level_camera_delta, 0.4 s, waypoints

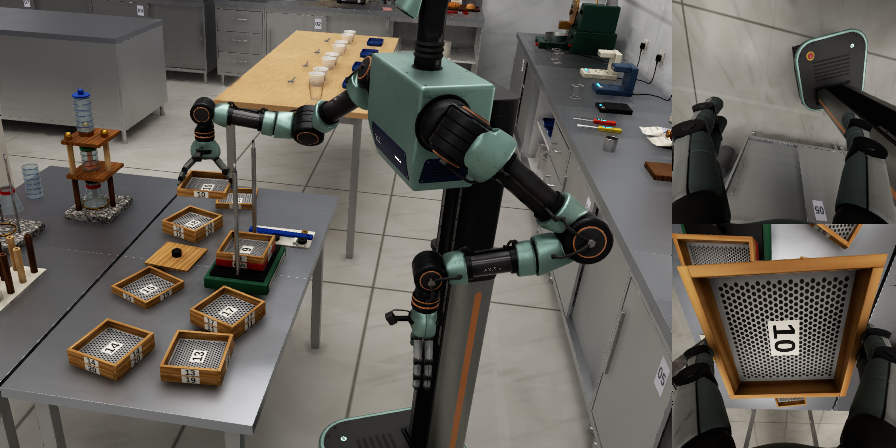R -365 817 1850, 0 100 1, -100 0 7, 126, tips 0 -82 141, 12 82 141, -12 82 141. L 226 924 1154, 0 100 0, 0 0 100, 126, tips 0 75 145, 12 -74 147, -12 -74 147. Base. Camera 1085, 2 45 89, 100 -4 0

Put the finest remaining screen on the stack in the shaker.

R500501502500500500500t500532510i500475509m500479508 L500499502500500500500 B500520500
